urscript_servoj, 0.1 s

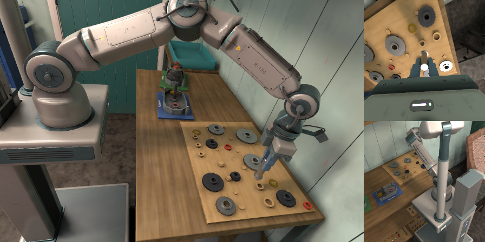R joints -1 60 -44 69 42 66 -24, 659 -233 913, 1 0 -100, -35 -94 -1, 19. Torso joints 535. Base. Camera 262 -574 1341, 24 77 -59, 97 -19 15
servoj([-0.0163, 1.0467, -0.7667, 1.2078, 0.7254, 1.1523, -0.4139])
rq_move(210)
set_torso([0.535])
set_base([0.000, 0.000, 0.0000])

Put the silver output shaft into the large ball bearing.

servoj([-0.1477, 0.9663, -0.7815, 1.3951, 0.7243, 1.0763, -0.4898])
rq_move(255)
set_base([0.000, 0.000, -0.0002])
